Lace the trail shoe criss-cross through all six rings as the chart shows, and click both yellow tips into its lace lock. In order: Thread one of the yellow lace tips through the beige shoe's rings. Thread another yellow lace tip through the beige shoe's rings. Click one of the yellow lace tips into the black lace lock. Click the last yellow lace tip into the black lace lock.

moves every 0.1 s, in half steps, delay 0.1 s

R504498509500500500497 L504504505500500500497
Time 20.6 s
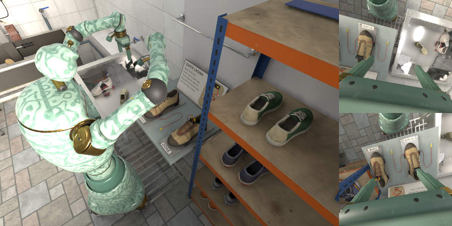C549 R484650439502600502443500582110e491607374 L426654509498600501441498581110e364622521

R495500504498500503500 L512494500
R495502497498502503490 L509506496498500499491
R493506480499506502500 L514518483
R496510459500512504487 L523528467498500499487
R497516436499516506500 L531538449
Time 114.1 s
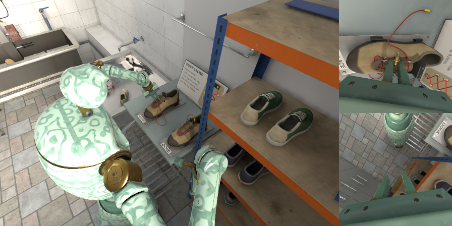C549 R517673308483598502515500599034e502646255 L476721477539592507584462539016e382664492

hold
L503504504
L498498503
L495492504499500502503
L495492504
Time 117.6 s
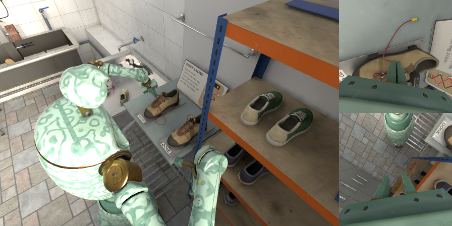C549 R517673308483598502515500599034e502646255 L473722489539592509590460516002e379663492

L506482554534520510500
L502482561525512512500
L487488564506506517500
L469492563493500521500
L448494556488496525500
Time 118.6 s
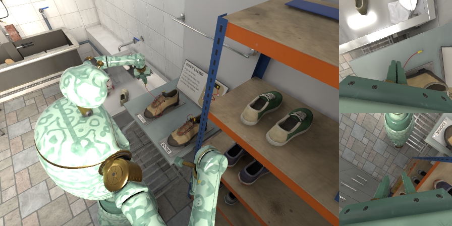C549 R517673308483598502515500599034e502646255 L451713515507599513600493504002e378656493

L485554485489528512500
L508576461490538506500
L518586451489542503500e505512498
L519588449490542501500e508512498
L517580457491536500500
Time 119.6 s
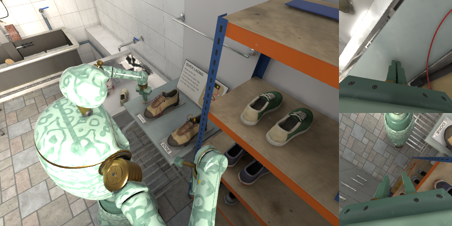C549 R517673308483598502515500599034e502645255 L450744499500600499591500459002e383668491

hold
hold
hold
hold
L503500502
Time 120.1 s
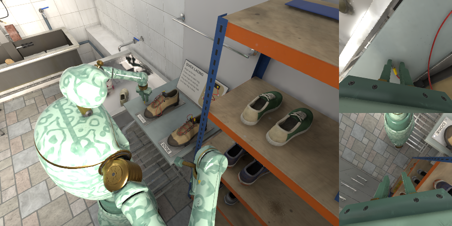C549 R517673308483598502515500599034e502645255 L450745499501600500591499458021e383668491

L499494497499498502500
L494494490499484502500
L493496484497470501500
L492500482497462501500
L490506481499458502500
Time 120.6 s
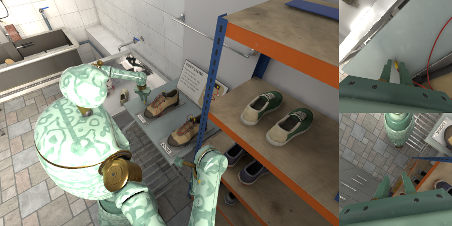C549 R517673308483598502515500599034e502645255 L448742496501600500596499473021e380667491

L494508485499466502500
L497508494497478501500
hold
hold
hold
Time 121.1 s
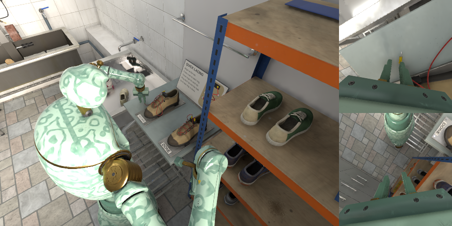C549 R517673308483598502515500599034e502645255 L445742492501600500600499496021e377666491

L505506503499500502500
L507506504499498502500
L517508503499488502500
L524510502498476503500
L520516502498480503500
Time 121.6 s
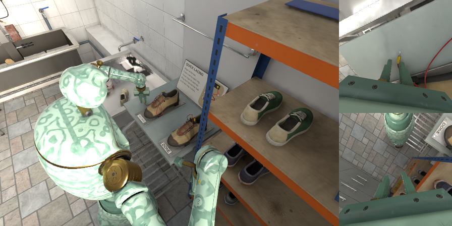C549 R517673308483598502515500599034e502645255 L447742492500600500600500503021e378666491

L512522502499490502500
L507522504
L504518505
hold
hold
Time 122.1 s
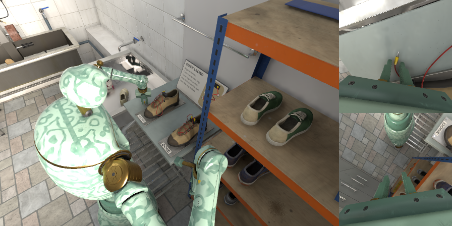C549 R517673308483598502515500599034e502645255 L449745491499600500599501511021e381668491

L504508505497502501479
hold
hold
hold
L504508505500500500500
hold
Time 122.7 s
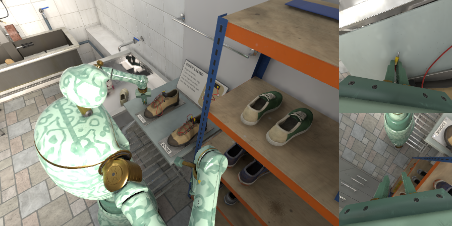C549 R517673308483598502515500599034e502645255 L449745492499600500599501511007e381668491

hold
L504494505
L504478505
L505456507
L503438511500502500500
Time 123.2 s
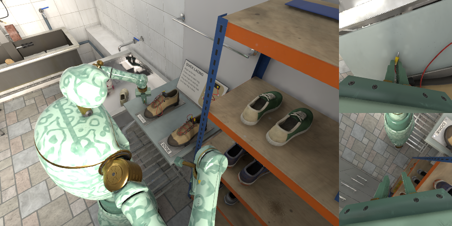C549 R517673308483598502515500599034e502646255 L449742492500600500599500511007e380667491

L503426523506506501500
L504420534511508501500e494446510
L504416541515510502500e497442510
L504416546518512501500e496450507
L504416546518514501500
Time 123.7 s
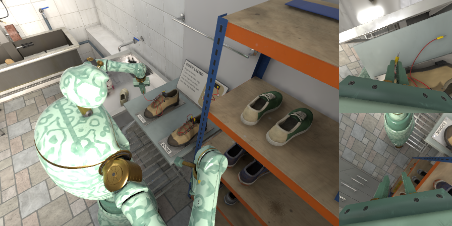C549 R517673308483598502515500599034e502646255 L449717499500599512600499505007e376655493

L503412548518516501500
L503414548518516501500
L505416549518514501500
L505416549518516501500
L502418549518516501500
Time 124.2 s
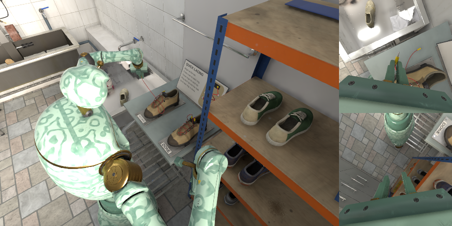C549 R517673308483598502515500599034e502646255 L448693510503596529600499495007e373649494

L496418553516514500500
L488424555513514501500
L478430559508512502500
L476436560505512503500
L482464540500518504500
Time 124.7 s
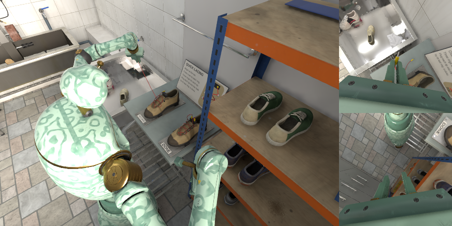C549 R517673308483598502515500599034e502646255 L444669523507590542599499486007e370643493

L494496515496526507500
L512538484488532509500
L527572456481538513500
L533584445479540513500
L534586443477542512500e517496503
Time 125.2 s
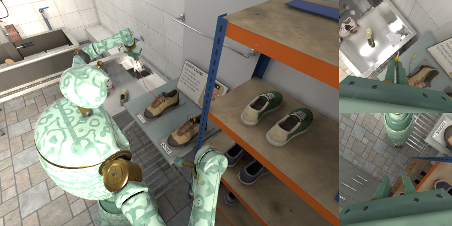C549 R517673308483598502515500599034e502646255 L442671522509593535594503466007e369644493

L531584444479542513500
L531584444481542514500
L535584446485548515500
L538582448489552515500
L539578451493558517500
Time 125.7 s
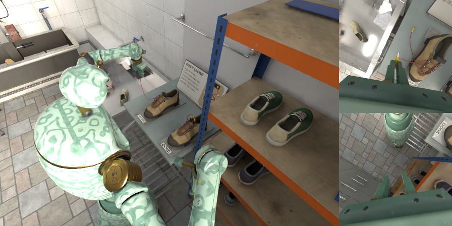C549 R517673308483598502515500599034e502645255 L450693505506599516573507432007e374650494

L541574452497562517500
L542568455503564515500
L543558455506564515500
L546540459509564512500
L548526460514566512500
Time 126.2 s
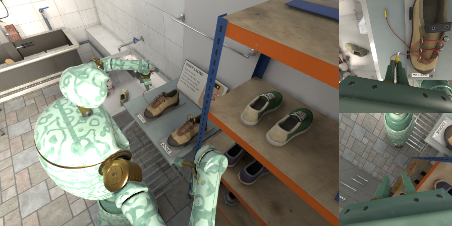C549 R517673308483598502515500599034e502645255 L459711491498599515524515404007e386659493

L549512466517564510500
L553506468518566508500e577486490
L559508473519564506500
L559512480517558507500
L547518490511540504500
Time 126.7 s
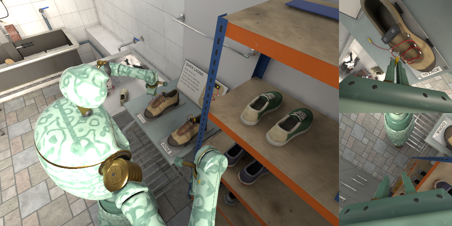C549 R517673308483598502515500599034e502645255 L474713480505594534458533416007e401664490

L531524499503518502500
L517520503500506500500
hold
hold
hold
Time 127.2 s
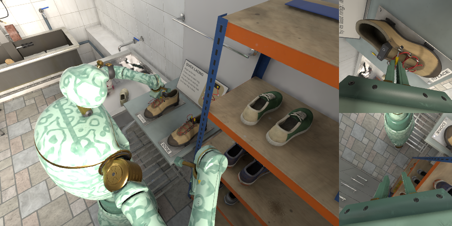C549 R517673308483598502515500599034e502646255 L479716478509592538447537424007e403665489

hold
L507510504497504501500
L509512505498508499500
L510514503497510498500
L510516503495512497500
L511516504496512495500
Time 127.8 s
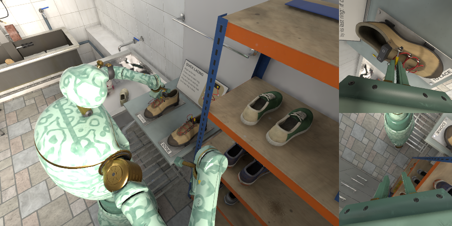C549 R517673308483598502515500599034e502646255 L480716479512592537443537426007e403666489

L512514502497512496500
L512512500497510498500
L512510500497508498500
L511508501497506498500
hold
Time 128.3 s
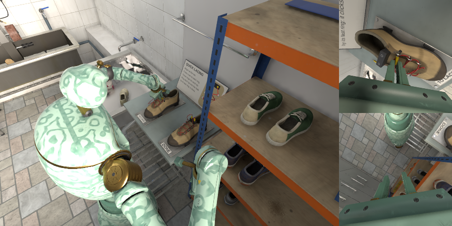C549 R517673308483598502515500599034e502646255 L482718478519592534437538432007e401668489

hold
hold
L505510503
L507510499
L510510499498502499500
L511510497
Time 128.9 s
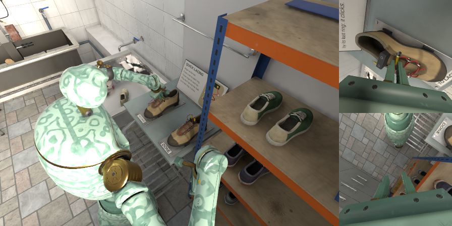C549 R517673308483598502515500599034e502646255 L483718477520592533436538433007e401668489

L512510495
L512508495
L511508497
L511508497
hold
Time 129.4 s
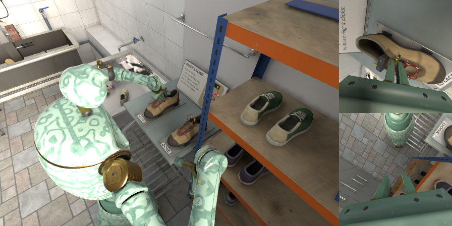C549 R517673308483598502515500599034e502645255 L484718476521592533436539433007e402669489

L508510502
hold
hold
L504510505499500502510
L504510505499500502508
hold
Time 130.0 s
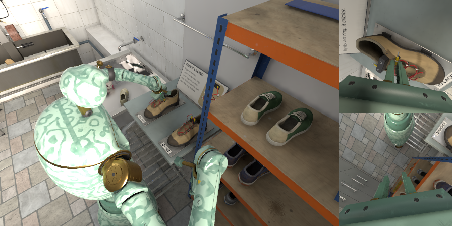C549 R517673308483598502515500599034e502646255 L485718475520592533436538434017e403669488

hold
L503504502
L504498497
L504494497497498501503
L503492495
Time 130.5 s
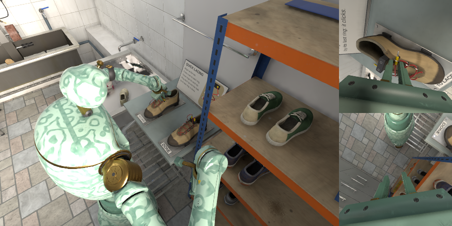C549 R517673308483598502515500599034e502646255 L485717475521592534436539434015e403668488

L502496497
hold
hold
hold
hold
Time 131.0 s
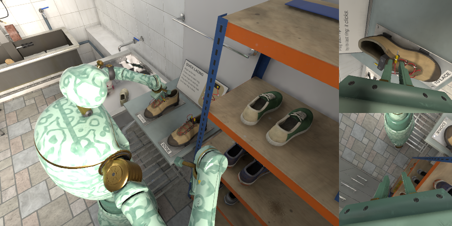C549 R517673308483598502515500599034e502646255 L485715474520592533436538433018e404667489

hold
L513508498502494505500
L521512491508488511500
L531516485513480519500
L534518485515476522500
L527520492512482516500
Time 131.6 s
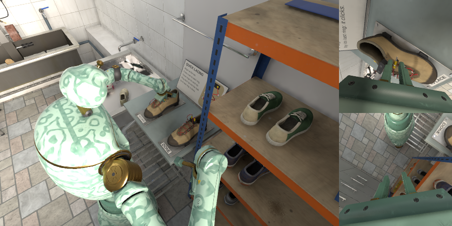C549 R517673308483598502515500599034e502645255 L490717470504590543441537428018e419666483

L518522501505492507500
L510522506
L507520508
L506514506498498499500
L507510504498498499482
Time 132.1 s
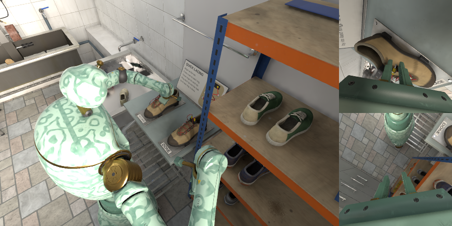C549 R517673308483598502515500599034e502646255 L492720471499589546443537427018e423667480

hold
hold
hold
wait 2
L509506500496498495500
L514506499493494492500
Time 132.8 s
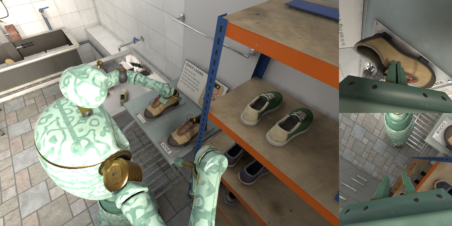C549 R517673308483598502515500599034e502646255 L492720471499589546443538427002e423667480

L520504497487490481500
L526500494482488471500
L528492495478488458500
L530482496474488449500
L531476497471488445500
